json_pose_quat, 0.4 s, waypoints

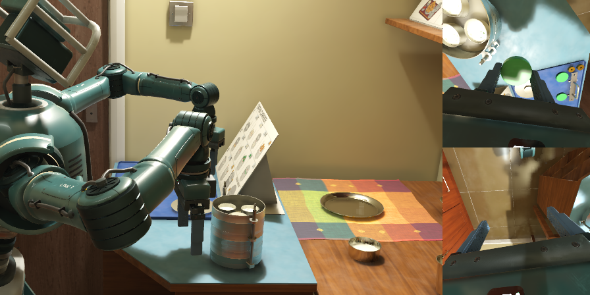R 333 -259 275, 1 1 -100, 0 100 1, 110. L 477 251 214, 0 0 -100, -78 62 1, 54. Base. Camera 91 -1306 797, 26 92 -31, 97 -26 5
{"right": {"position": [0.333, -0.259, 0.275], "rotation": [0.003, 0.000, 1.000, 0.003], "gripper": 0.110}, "left": {"position": [0.477, 0.251, 0.214], "rotation": [0.001, 0.434, -0.901, -0.003], "gripper": 0.054}, "base": [0.000, 0.000, 0.000]}

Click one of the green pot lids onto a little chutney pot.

{"right": {"position": [0.332, -0.259, 0.275], "rotation": [0.003, 0.000, 1.000, 0.004]}, "left": {"position": [0.537, 0.109, 0.213], "rotation": [-0.001, 0.506, -0.862, 0.000], "gripper": 0.045}}
